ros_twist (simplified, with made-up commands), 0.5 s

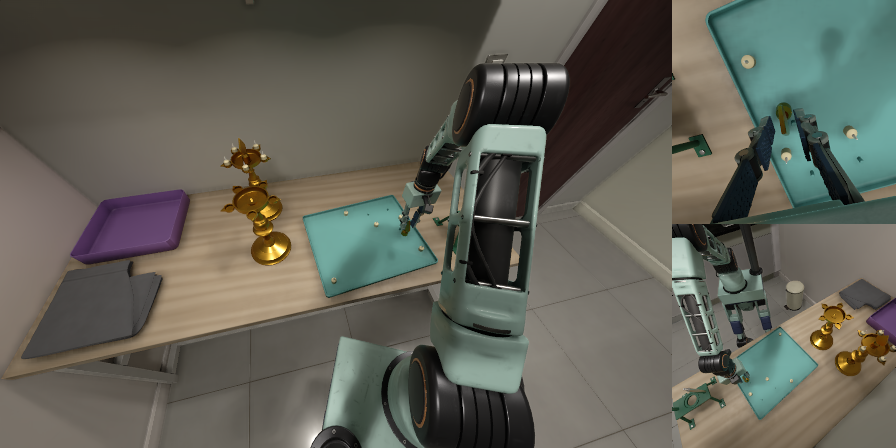R 561 -4 852, 0 0 -100, -43 90 0, 30. Base. Camera -6 151 1504, 61 13 -78, 21 -98 0

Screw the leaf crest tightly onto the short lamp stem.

twist: {linear: {x: 0.000, y: 0.000, z: -0.018}, angular: {x: 0.00, y: 0.00, z: 0.00}}
gripper: {position: 0.000}
cmd_vel: {linear: {x: 0.000, y: 0.000}, angular: {z: 0.000}}
